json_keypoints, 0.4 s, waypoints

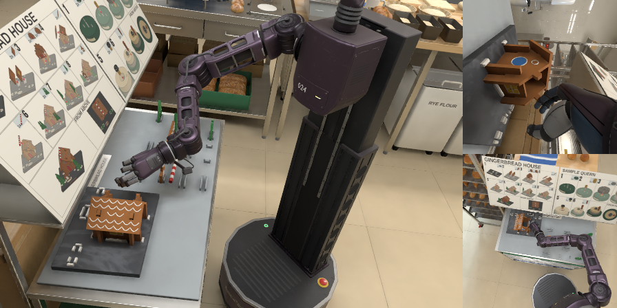R 635 -143 119, 57 -58 -59, 80 54 25, 28, tips 13 19 105, 20 60 105, 5 60 105, -8 34 56, -18 33 50. Base. Camera 935 581 855, -53 -57 -63, -79 61 11
{"arm": {"points": [567.1, -73.8, 189.7, 615.9, -155.9, 113.3, 654.7, -129.8, 125.2], "thumb": [12.5, 19.0, 104.5], "index": [19.9, 59.7, 105.3], "middle": [5.1, 59.9, 105.4], "ring": [-8.3, 33.7, 55.5], "little": [-17.8, 32.8, 50.0]}, "base": [0.0, 0.0, 0.000]}

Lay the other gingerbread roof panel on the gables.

{"arm": {"points": [567.0, -73.6, 189.8, 615.8, -155.9, 113.4, 654.7, -129.6, 125.3], "thumb": [12.6, 18.8, 104.5], "ring": [-8.4, 33.8, 55.6], "little": [-17.6, 32.7, 50.0]}, "base": [15.6, 77.4, -0.152]}
